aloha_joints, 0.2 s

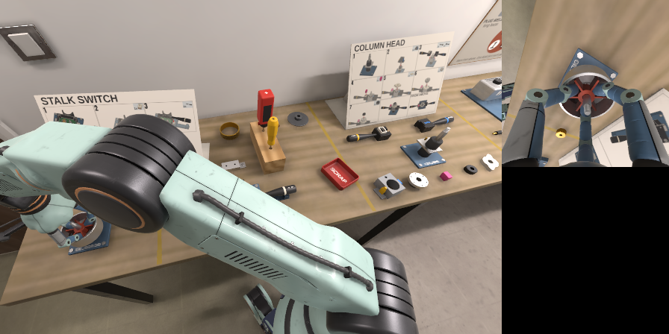R joints -43 45 62 -7 64 64, 454 438 908, 1 2 -100, 95 -31 0, 24, tips 0 -21 145, 18 10 145, -16 10 144. Torso joints 228. Base. Head -33 54. Camera 36 170 1466, 49 -32 -81, -55 -84 0
[-0.749, 0.792, 1.080, -0.119, 1.121, 1.110, 0.17, 0.000, -0.021, 0.145, 0.018, 0.010, 0.145, -0.016, 0.010, 0.144, 0.228, 0.000, 0.000, 0.000, -0.577, 0.943]

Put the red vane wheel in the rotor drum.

[-0.747, 0.799, 1.077, -0.115, 1.123, 1.106, 0.29, 0.000, -0.028, 0.146, 0.026, 0.015, 0.147, -0.027, 0.015, 0.147, 0.228, 0.000, 0.000, 0.000, -0.575, 0.943]
